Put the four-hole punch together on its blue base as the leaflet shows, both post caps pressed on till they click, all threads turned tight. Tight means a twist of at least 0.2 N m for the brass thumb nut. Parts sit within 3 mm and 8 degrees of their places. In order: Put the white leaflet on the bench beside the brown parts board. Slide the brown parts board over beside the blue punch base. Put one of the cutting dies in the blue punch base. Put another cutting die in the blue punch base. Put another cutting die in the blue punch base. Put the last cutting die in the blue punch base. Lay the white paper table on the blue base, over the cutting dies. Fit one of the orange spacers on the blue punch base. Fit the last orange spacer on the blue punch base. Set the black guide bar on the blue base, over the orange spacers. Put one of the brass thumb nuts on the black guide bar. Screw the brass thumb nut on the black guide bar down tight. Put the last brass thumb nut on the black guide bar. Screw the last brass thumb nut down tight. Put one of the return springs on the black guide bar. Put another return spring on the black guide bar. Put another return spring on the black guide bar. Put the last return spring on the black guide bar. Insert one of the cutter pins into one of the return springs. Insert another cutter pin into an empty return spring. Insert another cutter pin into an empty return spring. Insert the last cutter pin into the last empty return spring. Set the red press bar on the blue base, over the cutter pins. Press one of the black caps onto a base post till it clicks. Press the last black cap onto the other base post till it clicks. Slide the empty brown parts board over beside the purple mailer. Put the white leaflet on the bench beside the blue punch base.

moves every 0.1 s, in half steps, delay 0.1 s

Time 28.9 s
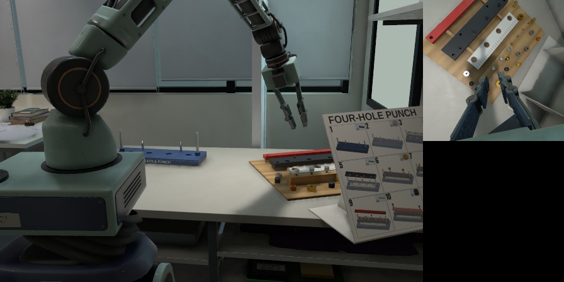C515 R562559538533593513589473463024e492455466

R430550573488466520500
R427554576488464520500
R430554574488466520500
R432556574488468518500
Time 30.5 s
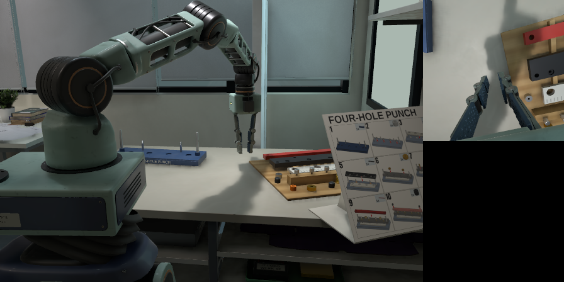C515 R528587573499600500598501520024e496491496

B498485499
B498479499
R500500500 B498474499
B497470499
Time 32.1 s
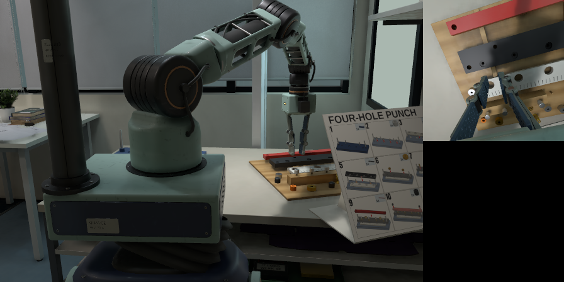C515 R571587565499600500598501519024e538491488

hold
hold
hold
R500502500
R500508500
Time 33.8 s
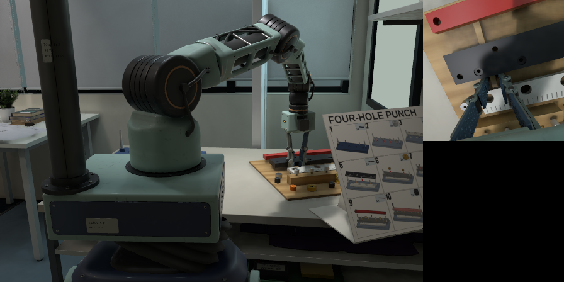C515 R571602566499600500598501519024e539500491

hold
hold
hold
hold
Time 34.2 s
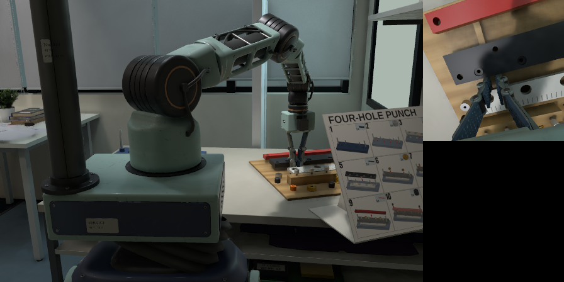C515 R571602566500600500598500519012e539500491

hold
R497498499
R495496498500498500500
R488494496
R480494493
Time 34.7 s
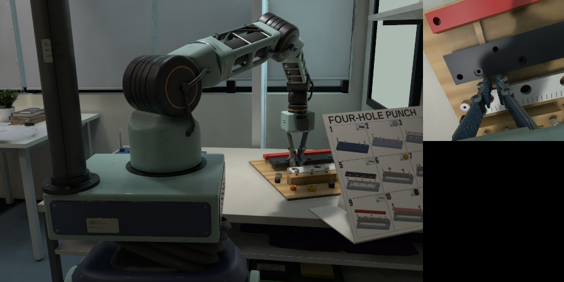C515 R571602566500600500598500519012e539499491

R470494488499496503500
R460494486499496503500
R454494486499494503500
R449494485499494503500
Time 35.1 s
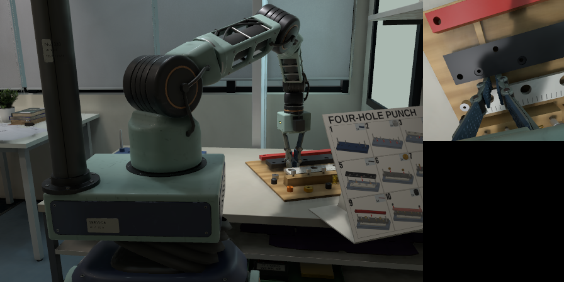C515 R567602564501600501598499521012e539494489

R444494483499492503500
R441494482499492503500
R440494483497492503500
R440494483497492503500
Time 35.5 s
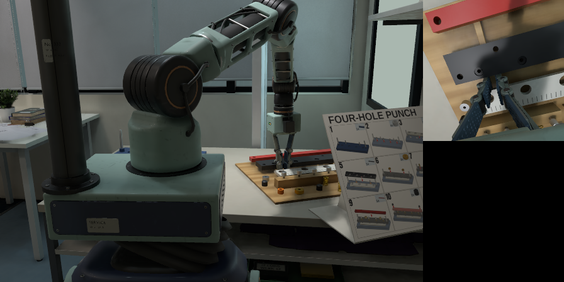C515 R557602560501600501597499524012e537487488

R441494482499492503500e495474491
R441494482500492504500
R442494484500492504500
R442494484
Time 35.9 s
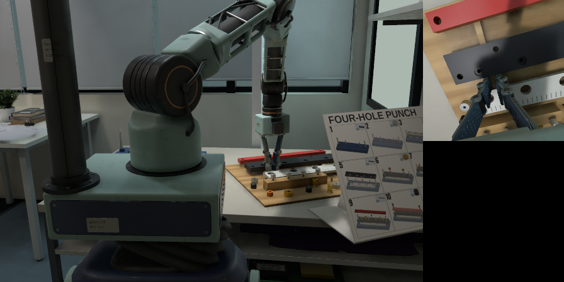C515 R548602556501600500596499528012e535481486

R440494483499494503500
R441494482499494503500
R443494481499494503500
R446494482
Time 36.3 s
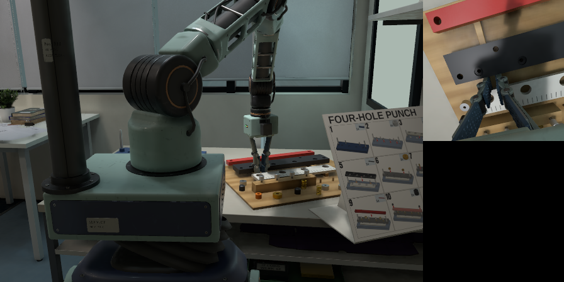C515 R538602553501600501595499530012e532476485

R451494485499496503500
R457494489
R464494490497496503500
R469494493
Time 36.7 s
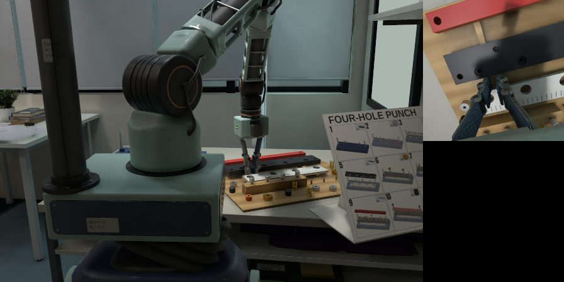C515 R530602550501600501595499531012e528472485

R474494493
R481494495
R486494497
hold
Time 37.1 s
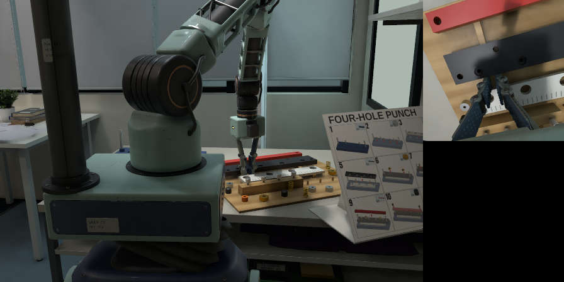C515 R528602549500600500595500532012e527471486

hold
R490494497500498500500
R492494497500500500500
R487494494
R478494493
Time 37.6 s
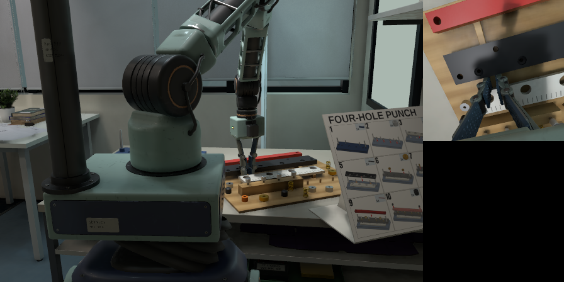C515 R528602549501600500595499532012e527471486

R465494488499498503500
R456494485
R449494485499498503500
R444494483
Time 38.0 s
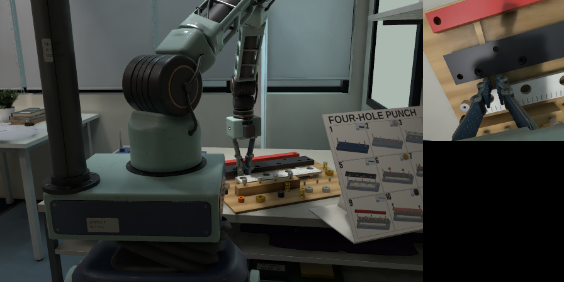C515 R524602547501600501595499532012e525469486

R438496483
R433496481
R430496480
R430496480
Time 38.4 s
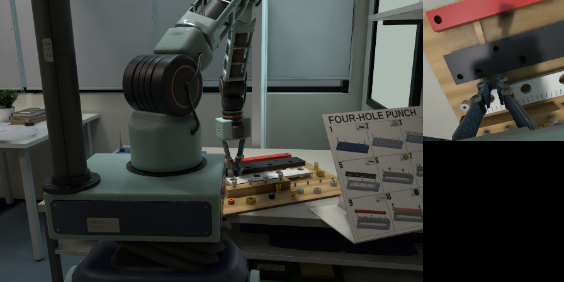C515 R516602544502600501594498533012e520466487

R431496482500502504500e483490500
R430496485500504504500e480492504
R428496485
R428496485498504505500
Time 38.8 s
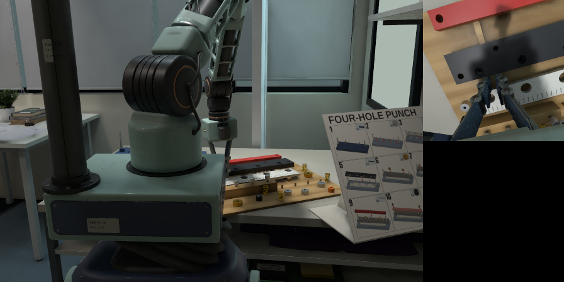C515 R505602541502600501595497532012e514463487

R428498485498506505500
R428498487
R427498488500506504500
R427498490500508504500
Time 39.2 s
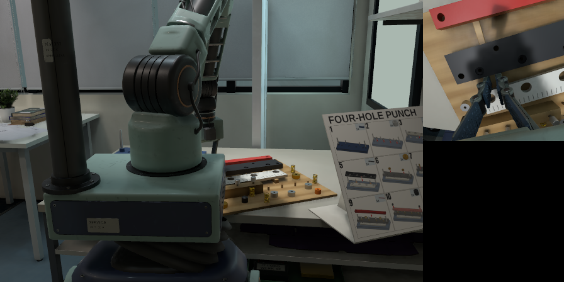C515 R496601539502600501595497531012e508461489

R427498490500508504500
R425500490500508506500
R425500490500508506500
R425500490498508507500
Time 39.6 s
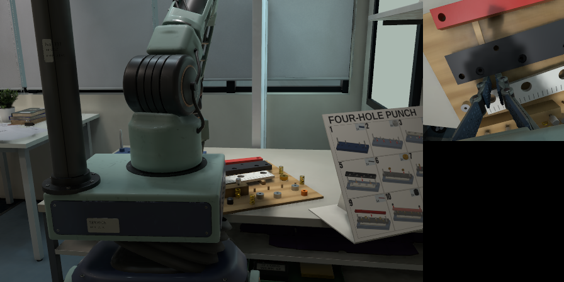C515 R484601537503600501596497528013e500459490

R426500492498508505500
R429500493500508504500
R425500495500510506500
R423500496500510506500
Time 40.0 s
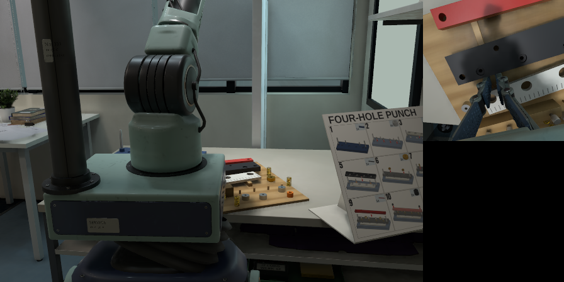C515 R475601535503600500597497525013e493459492

R424500497500508506500
R423500500500508506500
R426500503502510506500e475506508
R427500505502512506500
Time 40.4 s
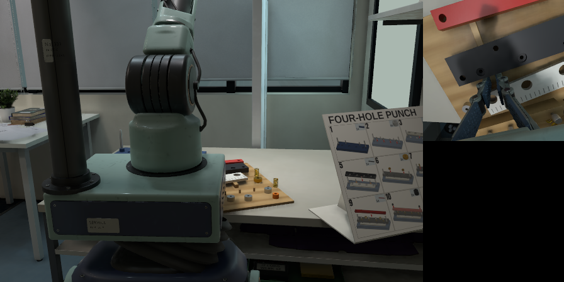C515 R463601534503600499598497520014e486459493

R433500505500510506500
R438500507500508506500
R445500508503508507500
R454500507
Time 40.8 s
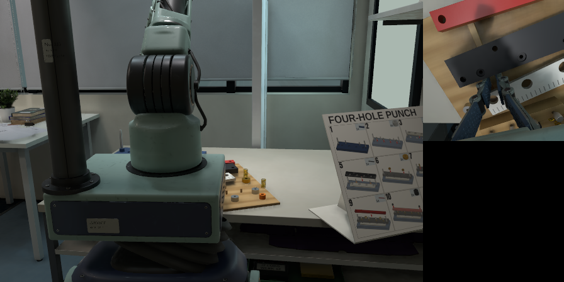C515 R454601534503600499599497514014e481460494

R462500506502506506500
R467500504
hold
hold
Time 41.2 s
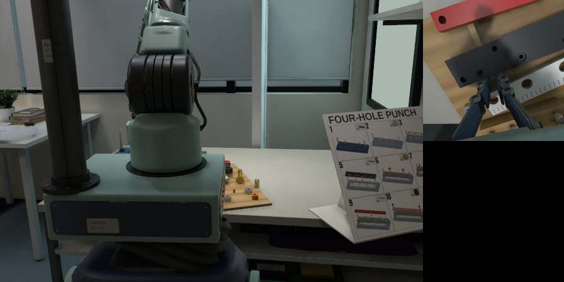C515 R449601535502600499599498512014e478461495

hold
R494500500501502502500
R500500500500500500510
R500500500500502500505
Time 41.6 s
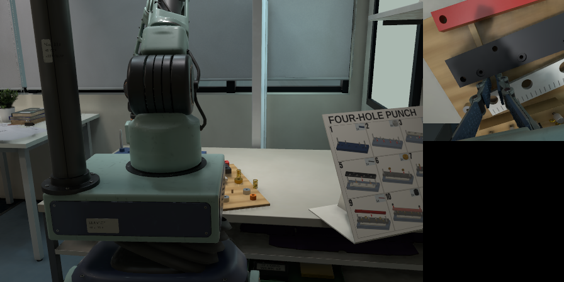C515 R448601535502600499599498513014e478461495

hold
hold
R500498500500500500500
hold
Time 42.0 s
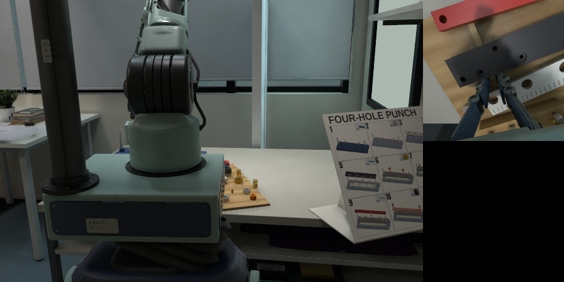C515 R448601535502600499599498512019e478461495

R500500500
hold
hold
R500486500
R500470500
